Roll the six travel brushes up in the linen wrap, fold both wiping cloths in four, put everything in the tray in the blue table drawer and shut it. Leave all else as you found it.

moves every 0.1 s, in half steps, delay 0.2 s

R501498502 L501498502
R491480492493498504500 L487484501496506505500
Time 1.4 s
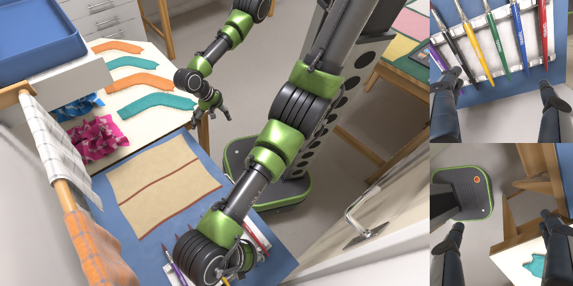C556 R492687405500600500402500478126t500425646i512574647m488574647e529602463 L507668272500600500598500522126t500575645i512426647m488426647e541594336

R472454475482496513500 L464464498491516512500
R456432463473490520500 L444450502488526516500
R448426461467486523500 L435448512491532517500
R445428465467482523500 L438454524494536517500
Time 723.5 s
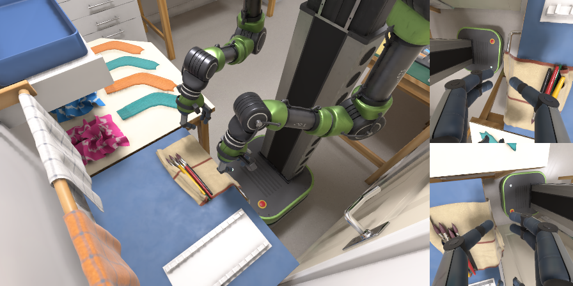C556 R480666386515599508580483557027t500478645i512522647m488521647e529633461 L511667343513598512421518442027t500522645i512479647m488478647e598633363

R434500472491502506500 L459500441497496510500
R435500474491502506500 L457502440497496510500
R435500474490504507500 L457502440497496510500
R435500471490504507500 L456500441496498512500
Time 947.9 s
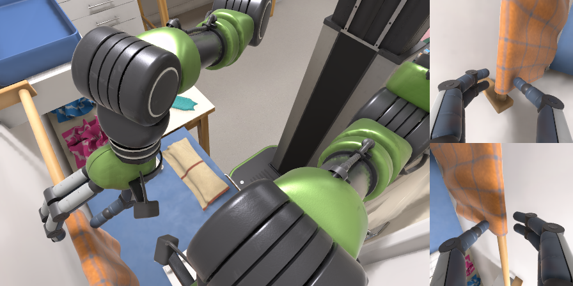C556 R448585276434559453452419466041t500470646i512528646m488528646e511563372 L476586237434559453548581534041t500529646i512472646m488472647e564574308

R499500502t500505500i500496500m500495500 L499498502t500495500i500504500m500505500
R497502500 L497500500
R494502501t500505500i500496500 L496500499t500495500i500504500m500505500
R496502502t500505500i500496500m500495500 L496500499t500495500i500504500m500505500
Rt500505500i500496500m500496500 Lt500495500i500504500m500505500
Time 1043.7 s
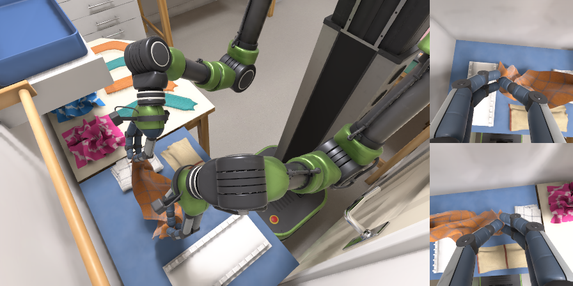C556 R448626330456584469442500582000t500493646i512505647m488505647e513629408 L473630288460587471442500581000t500504642i512490645m488491645e570628323

R503490502499500502500
hold
hold
hold
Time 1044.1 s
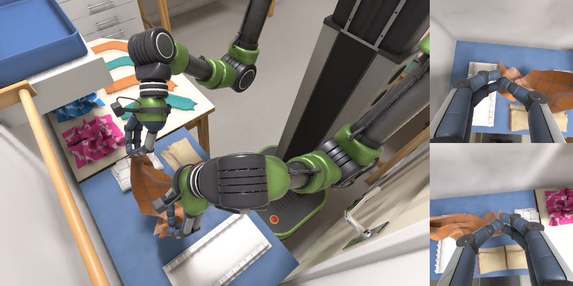C556 R448622330454582467442500581000t500493646i512505647m488505647e514629409 L473629288460587471442500581000t500504642i512490645m488491645e570628324

hold
hold
hold
hold
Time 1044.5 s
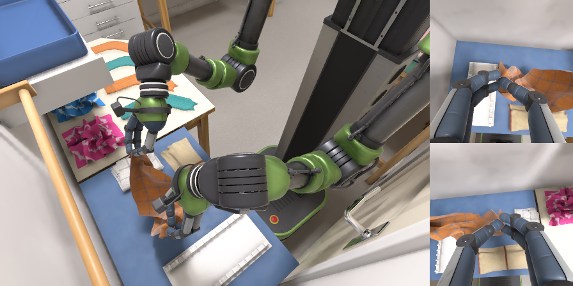C556 R448622330454582467442500581000t500493646i512505647m488505647e514629409 L473629288460587471442500581000t500504642i512490645m488491645e570628324

hold
hold
hold
hold
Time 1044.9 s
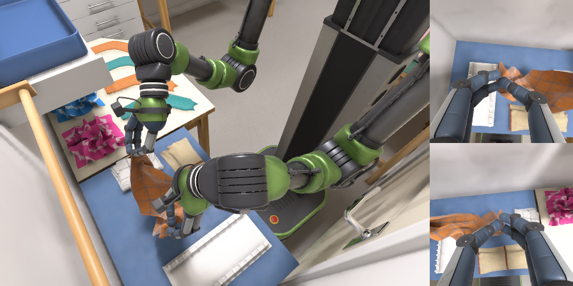C556 R448622330454582467442500581000t500493646i512505647m488505647e514629409 L473629288460587471442500581000t500504642i512490645m488491645e570628324

R502492501499500502500
R502486501498500503500 L504498501t500501500i500499500m500499500
R502474501497500505500 L504496501t500517503i500487502m500486502
R504466501495500507500 L507496500t500530503i500477502m500476502
R504460501495500507500 Li500478501m500477501
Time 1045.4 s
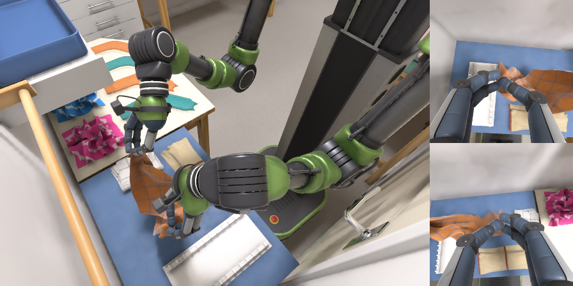C556 R448620330452581466442500581000t500493646i512505647m488505647e514629409 L474629288460587471442500581002t500507643i512488645m488488645e571628324

R503458502494500508500 L507496500t500518500m500485500
R502456501494500508500 L507494500
R502456501494500508500 L507494500t500503500i500497500
R502454501494500508500 L508494499502500501500
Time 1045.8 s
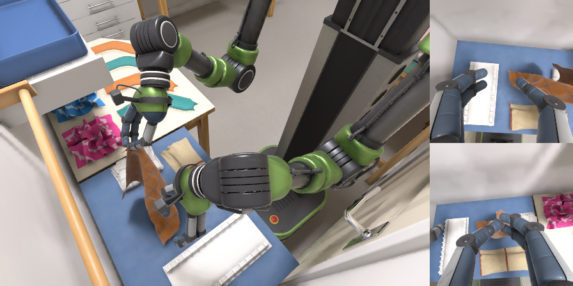C556 R448614330449578463442500581000t500493646i512505647m488505647e513629408 L474629288460587471442500581050t500534645i512467646m488467646e571628324

R502456501494500508500 L511494498503500502500
R502456501494500508500 L517492497504500505500
R503456502494500508500 L520492497505500506500
R503456502494500508500 L523492494508500506500
